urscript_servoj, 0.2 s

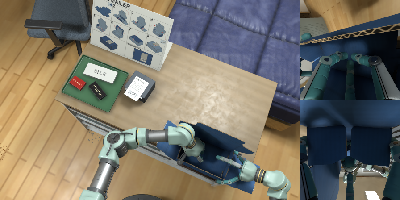R joints 43 40 -34 77 -95 96 16, 531 -167 807, -1 91 -41, -87 20 45, 142, tips 0 -96 137, 79 47 140, -58 34 149. L joints 67 15 -72 83 106 -87 13, 526 -66 761, -2 -47 -88, -28 85 -45, 10, tips 0 12 146, 12 -7 147, -12 -6 146. Torso joints 248. Base. Camera 260 64 2052, 30 15 -94, 43 -90 0
servoj([0.7493, 0.6909, -0.5894, 1.3510, -1.6592, 1.6683, 0.2854]) # right
rq_move(0) # right
set_thumb([0.000, -0.096, 0.137]) # right
set_index([0.079, 0.047, 0.140]) # right
set_middle([-0.058, 0.034, 0.149]) # right
servoj([1.1780, 0.2563, -1.2613, 1.4429, 1.8509, -1.5193, 0.2256]) # left
rq_move(236) # left
set_thumb([0.000, 0.012, 0.146]) # left
set_index([0.012, -0.007, 0.147]) # left
set_middle([-0.012, -0.006, 0.146]) # left
set_torso([0.248])
set_base([0.000, 0.000, 0.0000])

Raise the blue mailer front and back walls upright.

servoj([0.7542, 0.6782, -0.5957, 1.3320, -1.6529, 1.6775, 0.2751]) # right
set_thumb([0.000, -0.100, 0.133]) # right
set_index([0.082, 0.047, 0.139]) # right
set_middle([-0.067, 0.039, 0.146]) # right
servoj([1.1649, 0.2521, -1.2640, 1.4314, 1.8431, -1.5141, 0.2139]) # left
rq_move(214) # left
set_thumb([0.000, 0.030, 0.152]) # left
set_index([0.013, -0.007, 0.147]) # left
set_middle([-0.013, -0.007, 0.146]) # left
